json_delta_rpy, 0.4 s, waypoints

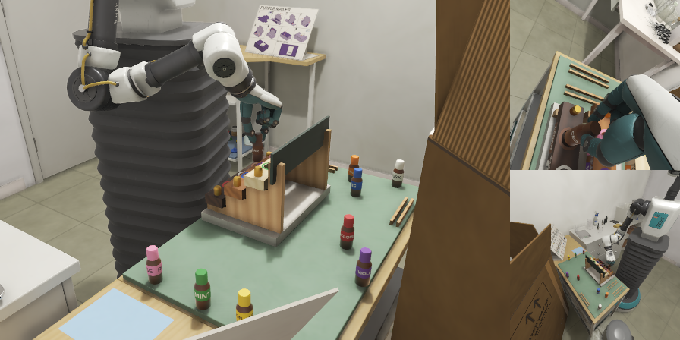R 318 -186 148, 0 0 -100, 53 85 0, 6, tips 16 32 124, 16 60 126, 7 45 63, -10 43 56, -22 41 51. Base. Camera 586 -1083 513, -27 86 -43, 96 29 0

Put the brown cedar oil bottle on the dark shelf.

{"arm": {"position": {"x": 1.8, "y": 0.5, "z": -2.3}, "grip": 0.00, "thumb": {"thumb_x": 1.5, "thumb_y": 11.6, "thumb_z": -3.6}, "index": {"index_x": 1.6, "index_y": -11.7, "index_z": -3.7}, "middle": {"middle_x": 0.0, "middle_y": 0.1, "middle_z": 0.1}, "ring": {"ring_x": -0.3, "ring_y": -0.6, "ring_z": 0.0}, "little": {"little_x": 0.4, "little_y": 0.0, "little_z": 0.0}}, "base": {"forward": 0.0, "left": -0.1, "turn_left": 0.0}}
